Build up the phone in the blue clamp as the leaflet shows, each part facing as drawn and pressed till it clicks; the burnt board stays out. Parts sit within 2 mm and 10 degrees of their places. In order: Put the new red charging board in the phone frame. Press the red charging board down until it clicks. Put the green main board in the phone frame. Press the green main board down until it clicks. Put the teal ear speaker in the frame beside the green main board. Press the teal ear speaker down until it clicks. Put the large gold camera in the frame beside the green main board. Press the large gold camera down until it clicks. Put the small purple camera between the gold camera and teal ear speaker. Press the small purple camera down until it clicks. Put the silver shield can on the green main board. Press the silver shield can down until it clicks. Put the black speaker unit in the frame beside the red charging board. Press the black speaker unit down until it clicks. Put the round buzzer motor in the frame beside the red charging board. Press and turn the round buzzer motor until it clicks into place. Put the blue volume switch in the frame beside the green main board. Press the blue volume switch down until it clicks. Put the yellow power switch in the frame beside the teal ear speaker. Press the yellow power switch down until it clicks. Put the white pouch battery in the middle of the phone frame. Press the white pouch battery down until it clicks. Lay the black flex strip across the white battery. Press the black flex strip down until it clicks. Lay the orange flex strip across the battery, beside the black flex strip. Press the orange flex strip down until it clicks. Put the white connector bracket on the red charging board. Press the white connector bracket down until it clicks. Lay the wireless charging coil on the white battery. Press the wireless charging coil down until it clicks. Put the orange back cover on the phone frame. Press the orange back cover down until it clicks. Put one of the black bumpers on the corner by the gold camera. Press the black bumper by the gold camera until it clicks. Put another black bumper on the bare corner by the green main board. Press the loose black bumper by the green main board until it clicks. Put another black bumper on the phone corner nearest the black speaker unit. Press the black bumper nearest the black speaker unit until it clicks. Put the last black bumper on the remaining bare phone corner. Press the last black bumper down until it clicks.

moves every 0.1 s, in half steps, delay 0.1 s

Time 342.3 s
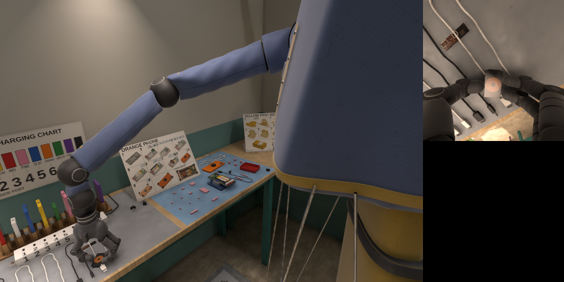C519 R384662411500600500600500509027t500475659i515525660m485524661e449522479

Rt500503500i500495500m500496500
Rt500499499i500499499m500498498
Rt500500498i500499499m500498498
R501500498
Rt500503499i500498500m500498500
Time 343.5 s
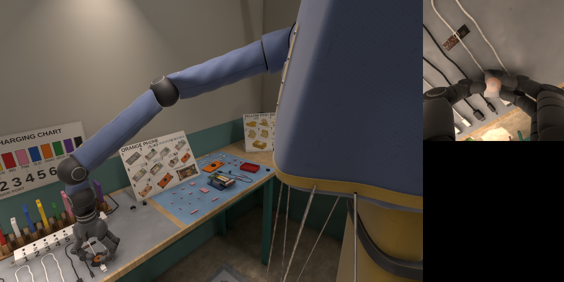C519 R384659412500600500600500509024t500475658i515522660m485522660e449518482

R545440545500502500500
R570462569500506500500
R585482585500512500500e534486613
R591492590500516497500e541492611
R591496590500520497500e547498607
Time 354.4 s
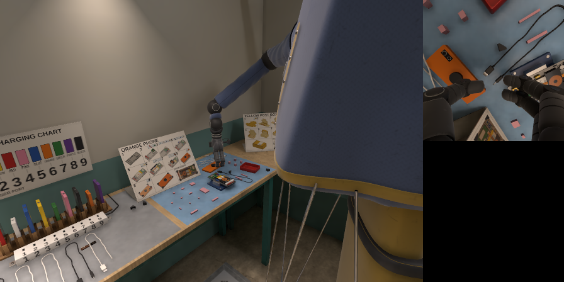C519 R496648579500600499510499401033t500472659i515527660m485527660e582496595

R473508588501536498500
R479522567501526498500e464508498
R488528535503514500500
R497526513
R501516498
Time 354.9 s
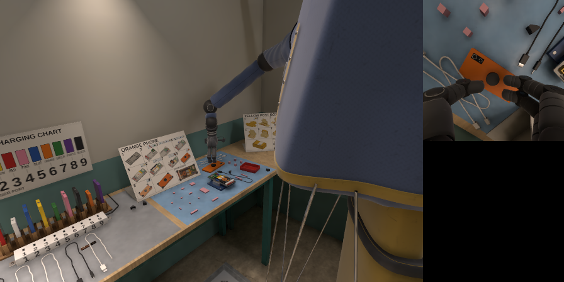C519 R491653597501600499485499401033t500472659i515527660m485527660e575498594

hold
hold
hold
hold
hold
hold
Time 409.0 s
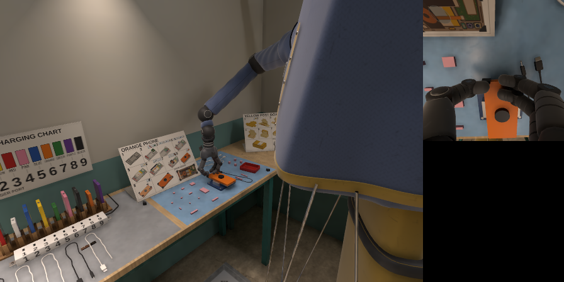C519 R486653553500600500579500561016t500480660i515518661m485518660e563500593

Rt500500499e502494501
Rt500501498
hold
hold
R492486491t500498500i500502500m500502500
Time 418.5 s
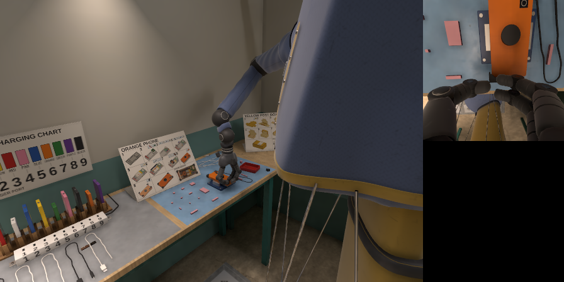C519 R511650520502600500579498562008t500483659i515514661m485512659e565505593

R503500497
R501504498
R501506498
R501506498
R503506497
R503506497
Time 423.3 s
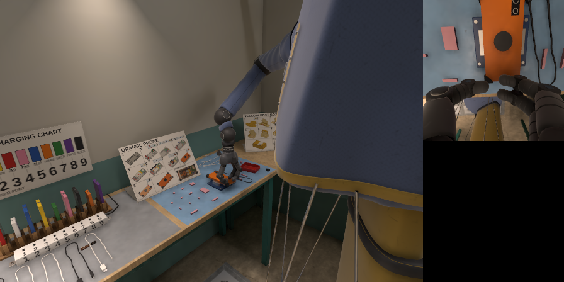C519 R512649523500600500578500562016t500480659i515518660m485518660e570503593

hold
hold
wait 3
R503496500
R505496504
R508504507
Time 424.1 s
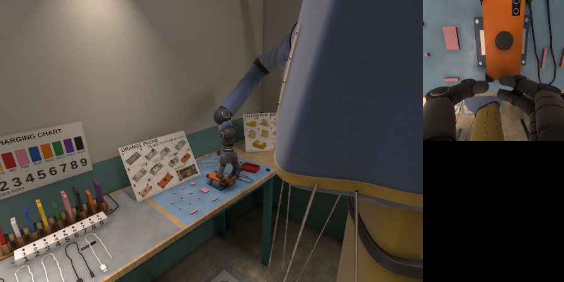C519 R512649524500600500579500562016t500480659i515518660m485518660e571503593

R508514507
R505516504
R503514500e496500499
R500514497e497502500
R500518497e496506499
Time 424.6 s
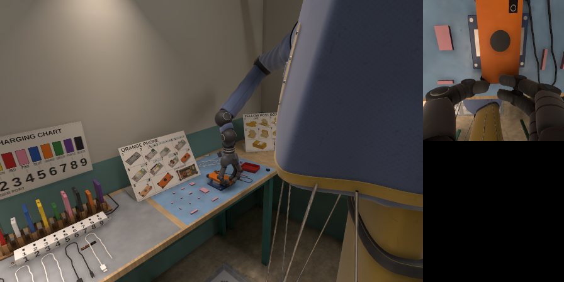C519 R513653525500600500578500562015t500481658i515518660m485518660e570504593

R503522500
R504526501
R504526501t500497504
R504522501t500497505
R504512501t500497506
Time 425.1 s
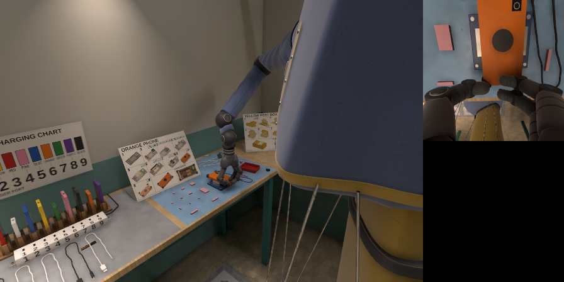C519 R512654525499600500578500562014t500482654i515519658m485518660e570504593

R504500501t500497507i500499503
R504488501t500496508
R504480501
R501484498
R501490496t500499500i500500499
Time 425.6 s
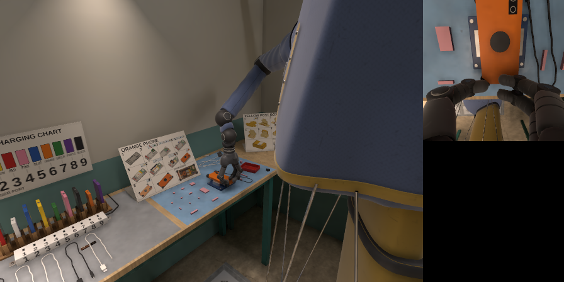C519 R513651525500600500579500562017t500478662i515518661m485518660e572503594

Rt500502497
hold
R503496497t500500497i500502500m500502500
R506486500
R513478506500502500500i500502500
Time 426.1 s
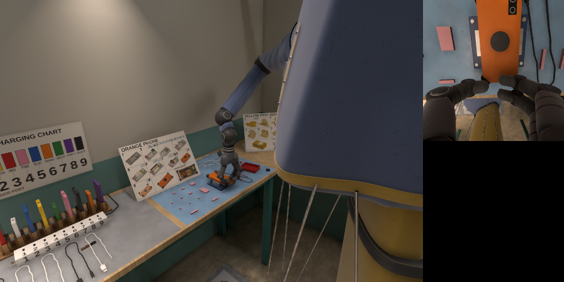C519 R513650525500600500579500562018t500479659i515519660m485519660e572503594

R528476519500512500500t500499500
R545482534500526500500
R560488547500542500500
R570492553500554500500
R574494555500566500500
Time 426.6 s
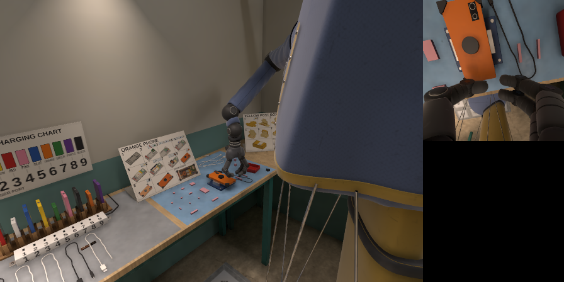C519 R525646535500600500593500538019t500478659i515520660m485520660e592498594

R573494553500572500500
R572494555500574500500
R572494555500572500500
R573494556501574498500
R572494555503574500500
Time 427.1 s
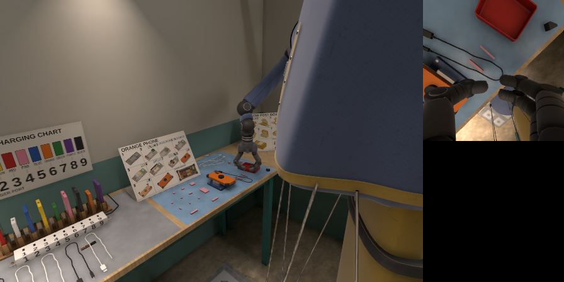C519 R544646550501600500596499472019t500478659i515520660m485520660e618490590

R572494555502574501500e592472471
R573494556500574500500e592474471
R574494555500574500500e584478468
R574496555500572500500
R571502552500568500500
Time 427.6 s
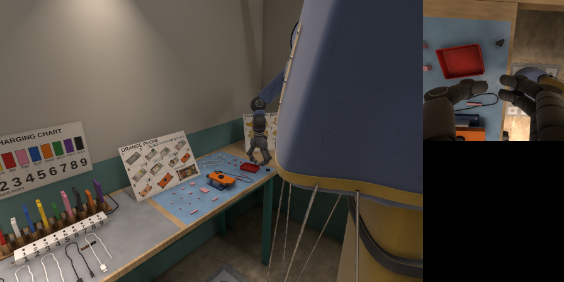C519 R563645565500600500558499419019t500478659i515520660m485520660e640484583

R566512552500562500500
R548528537500548500500
R528540522501534498500
R512538508503518500500
R504528501
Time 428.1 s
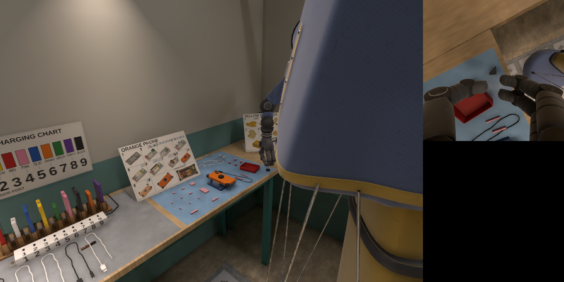C519 R573653574501600499522499403019t500478659i515520660m485520660e643482581

R501512498
R500502497
hold
hold
hold
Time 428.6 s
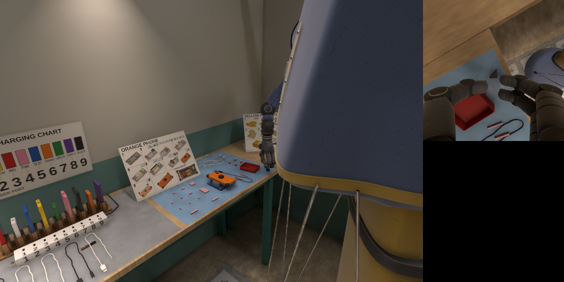C519 R573655574500600500522500403019t500478659i515520660m485520660e642483582

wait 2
R500500497500498500500
R500504497500496500500
R498508499500494500500
R498508499e478502510
R500508497500498500500e479500508
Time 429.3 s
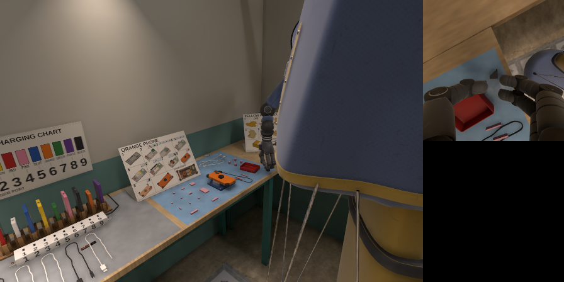C519 R573657574500600500525500403019t500478659i515520660m485520660e639483583

R503510497e479502508
R500510497
R501508498
R501508498
R501508498
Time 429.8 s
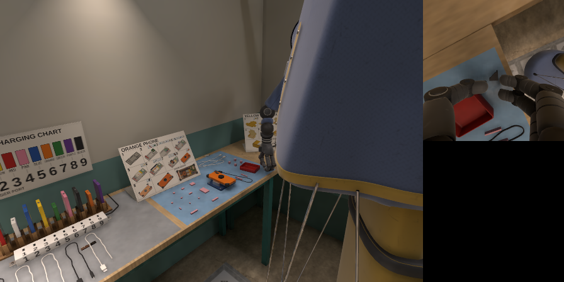C519 R573660574501600500526500403019t500478659i515520660m485520660e636484585

hold
hold
hold
Rt500505500i500495500m500495500
hold
Rt500505500i500495500m500495500
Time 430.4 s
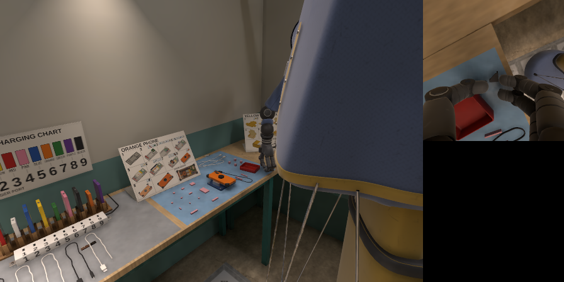C519 R573661574501600500526500403013t500482659i515517660m485517660e635484585

Rt500504500i500495500m500496500
Rt500499500i500499500m500499500
Rt500500498i500498498m500499499
Rm500500499
Rt500503499i500497499m500498500
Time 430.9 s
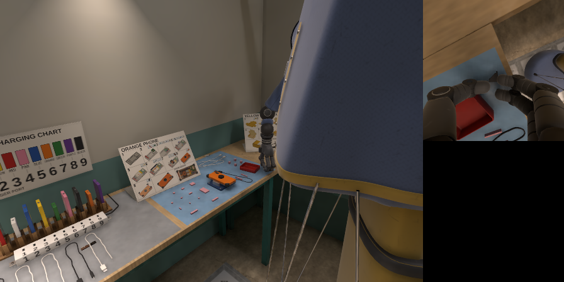C519 R573661574501600500526500403010t500482658i515516660m485514659e635484585

Rm500499500
hold
Rt500502499
R501494498
R501482498
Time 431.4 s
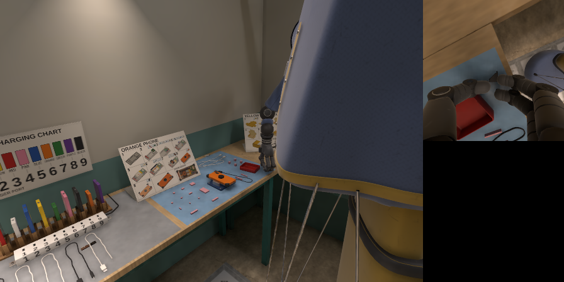C519 R573660574501600500526500403009t500483659i515516661m485513660e635484585

R500468497500496500500
R498450493500486500500
R492440488500472500500
R474438475500456500500
R456448462500444500500
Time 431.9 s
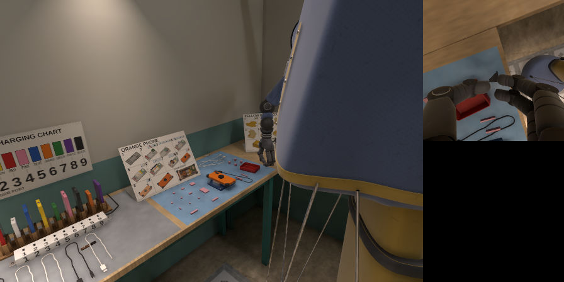C519 R571648572500600500543500410009t500483659i515516661m485513660e643480582

R441466449500434500500
R435482443501430498500
R432492441500428497500
R432494441498428499500
R435494440500430500500
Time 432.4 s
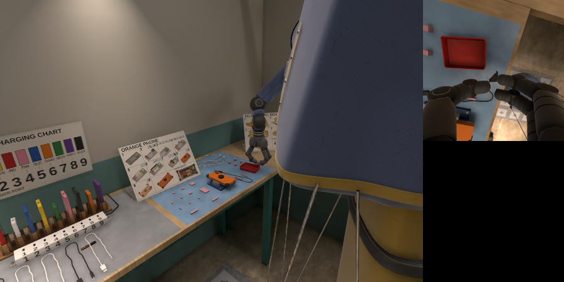C519 R554644558501600500588499452009t500483659i515516661m485513660e630484587

R435494440500430500500i500496498m500499500
R435492440500430500500
R434494442500430500500
R435494440500428500500
R435494440500430500500e413528514
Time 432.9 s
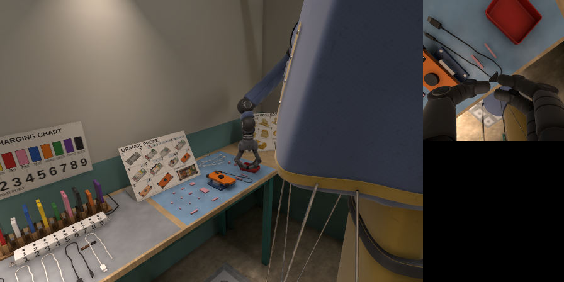C519 R537643543500600500599500515008t500483659i515516661m485512659e611493592

R437498442500436500500e412524513
R434504442500438500500e404526512
R447518451500452500500e418530505
R468528469500470500500e446526501
R488528484500484500500e473518500
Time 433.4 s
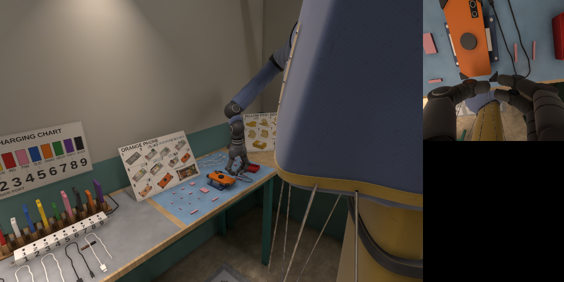C519 R523646531501600500582499558008t500483659i515516661m485512659e590500594

R498520493
R503510497
hold
hold
hold
R501496498
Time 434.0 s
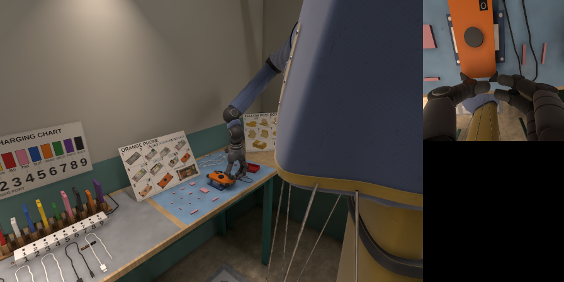C519 R522649531500600500580500560008t500483659i515516661m485512659e587502594

hold
hold
hold
R503500497506500502500
R505502497512500505500
hold
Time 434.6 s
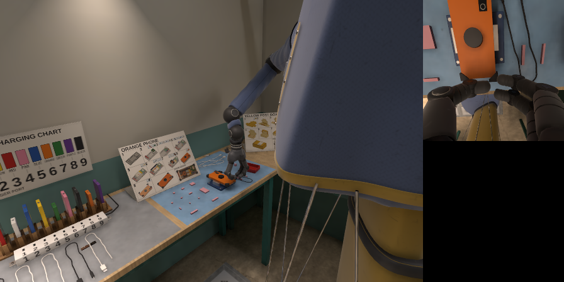C519 R523650531499600504580499560008t500483659i515516661m485512659e587503594

hold
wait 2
R500502497
R500504497
R501506498
R501506498
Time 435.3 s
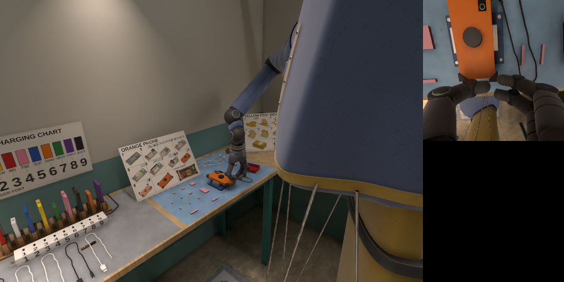C519 R523651531498600505580498560008t500483659i515516661m485512659e586503594

R503508497
R501506496
R500504497
R497502497
hold
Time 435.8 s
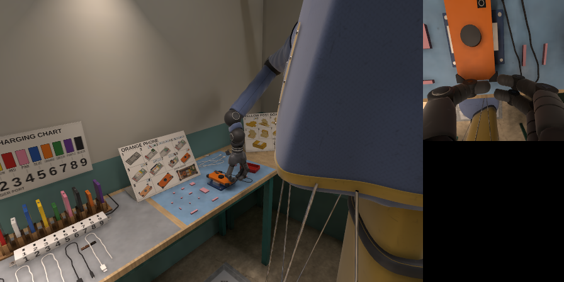C519 R523653531498600505580498560008t500483659i515516661m485512659e585505594

Rt500502499
hold
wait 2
Rt500499500i500500499m500503500
Rt500498500i500502499m500506500
Rt500497501i500503500m500506501
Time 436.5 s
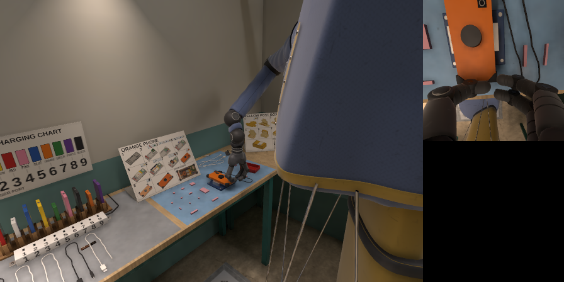C519 R523653531498600505580498560008t500483658i515515660m485513659e585505594

Rt500497501
Rt500496501
R500494497i500501500m500501500
R501488498t500496501
R503486508t500496501
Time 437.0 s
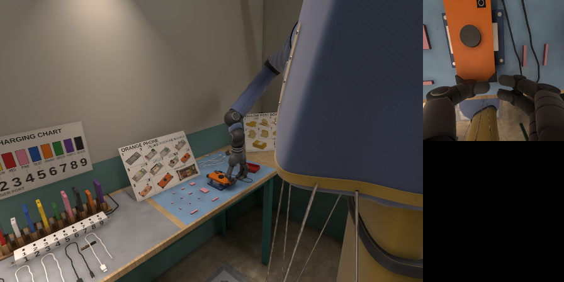C519 R523653531498600505580498560014t500481658i515518660m485518660e586504594

R507488522497500497500
R509494529494500498500
R506498529493500499500
R503506521t500502500
R499512513t500503500
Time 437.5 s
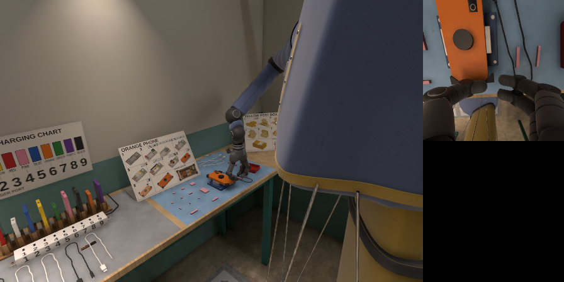C519 R525652536500600501580500560019t500477659i515518660m485518660e592501594

R502516501
R501512496t500502499
R504512498
Rt500500502
R507504501
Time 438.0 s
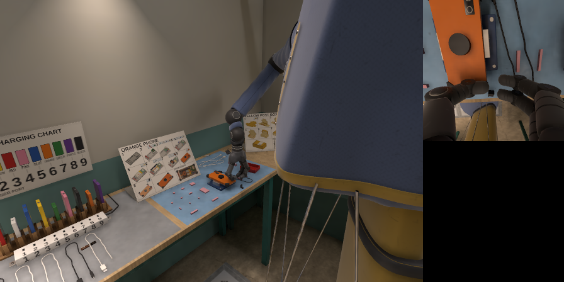C519 R524654537499600500580501560015t500481656i515518660m485518660e592502594

R507498501t500500504
R506488500t500500504
R504480498
R503478497
Rt500500499
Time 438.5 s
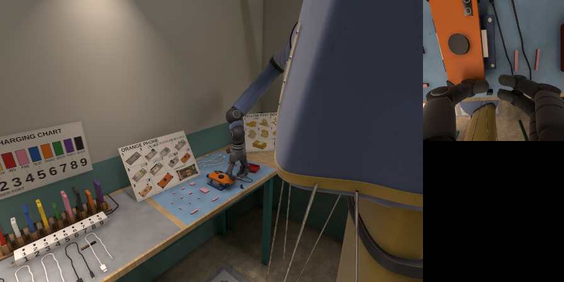C519 R525652537499600500580500560015t500480660i515518660m485518660e594501594

hold
hold
Rt500500499
R500494494
R497490492
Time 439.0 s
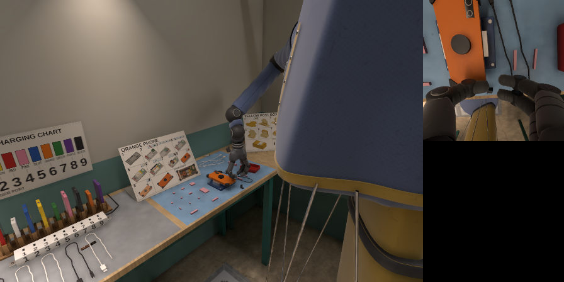C519 R525651537500600501580500560015t500480659i515518660m485518660e593501594

R494488489
R495486488
R496488489
hold
hold
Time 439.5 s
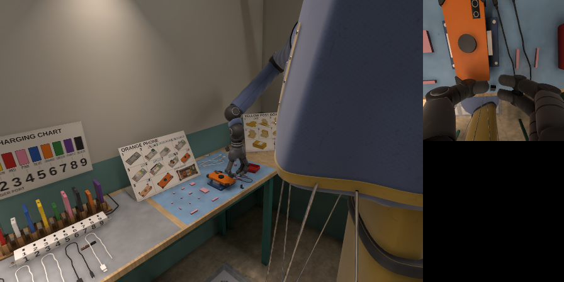C519 R523648535500600501580500560015t500480659i515518660m485518660e592501594

hold
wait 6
R503494497t500492500i500508500m500508500
R504490495500502500500t500483501i500517500m500517500
R507488492498512499500t500481507i500524513m500523513
R511490488497524497500t500481516i500517515m500517515
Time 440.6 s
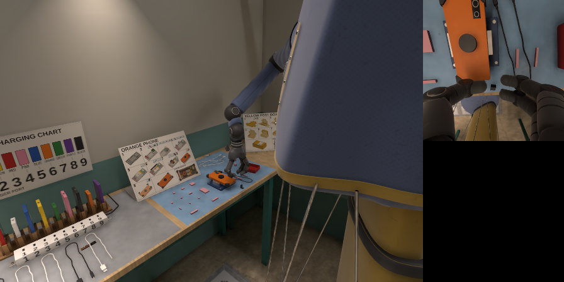C519 R524648535500600500581500559037t500469659i515529661m485529661e593500594

R516492482495538496500
R518492479497548495500i500505505m500505505
R518494479495558493500e500494500
R518496479495564493500
R517496480495566490500
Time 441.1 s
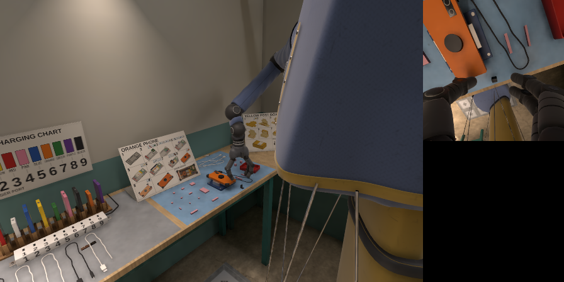C519 R528646531504600496598497522069t500454676i515545676m485545676e593500594

R520496480496566489500t500499500
R517496480496566489500t500499500
R521496479496566489500
R520498480498566487500
R520500480499566486500
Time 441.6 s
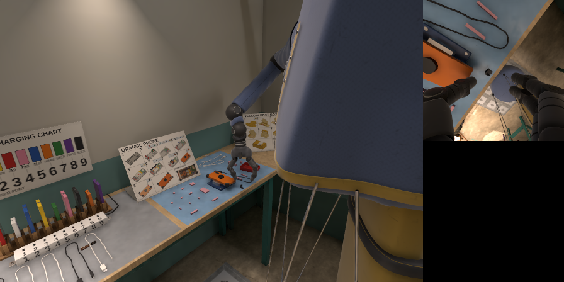C519 R533646526509599489592488463070t500453675i515546676m485546676e594500594

R518502479499562486500
R517504480499554489500
R513508485501542490500e499500502
R508510491501530493500e492500501
R504508495501516496500
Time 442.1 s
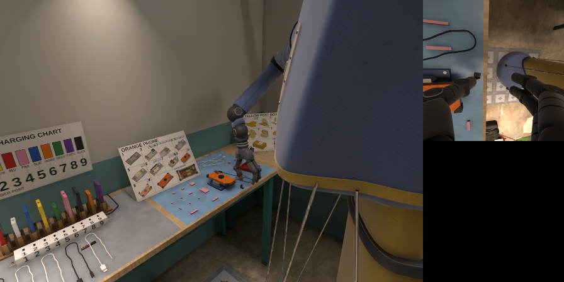C519 R537648522513598484562480425070t500453675i515546676m485546676e593502594

R503506497
hold
hold
hold
R503502497
